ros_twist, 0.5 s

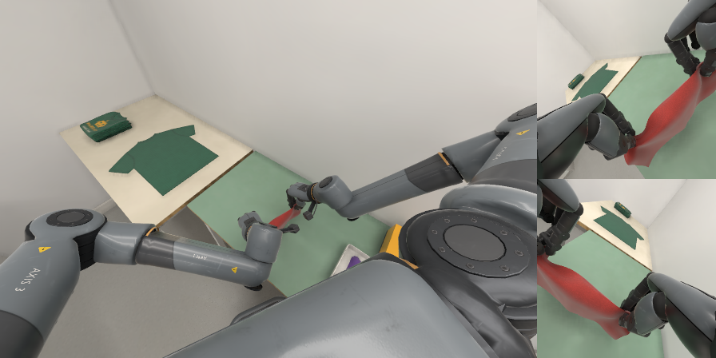R 414 -249 143, -1 -1 -100, 95 31 -1, 0, tips 15 38 123, 24 52 125, 6 51 124, -14 43 56. L 366 -77 147, 0 -1 -100, -99 -13 0, 0, tips 18 -37 123, 24 -50 125, 6 -42 122, -14 -43 56. Base. Camera 121 -28 739, 59 -23 -78, -36 -93 0

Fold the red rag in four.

right_twist: {linear: {x: 0.088, y: 0.023, z: -0.081}, angular: {x: 0.00, y: 0.00, z: 0.00}}
right_gripper: {position: 0.000}
right_thumb: {thumb_x: 0.000, thumb_y: 0.000, thumb_z: 0.000}
right_index: {index_x: 0.000, index_y: 0.000, index_z: 0.000}
right_middle: {middle_x: 0.000, middle_y: 0.000, middle_z: 0.000}
right_ring: {ring_x: 0.000, ring_y: 0.000, ring_z: 0.000}
left_twist: {linear: {x: 0.090, y: 0.022, z: -0.078}, angular: {x: 0.01, y: 0.01, z: 0.02}}
left_gripper: {position: 0.000}
left_thumb: {thumb_x: 0.000, thumb_y: 0.000, thumb_z: 0.000}
left_index: {index_x: 0.000, index_y: 0.000, index_z: 0.000}
left_middle: {middle_x: 0.000, middle_y: 0.000, middle_z: 0.000}
left_ring: {ring_x: 0.000, ring_y: 0.000, ring_z: 0.000}
cmd_vel: {linear: {x: 0.000, y: 0.000}, angular: {z: 0.000}}
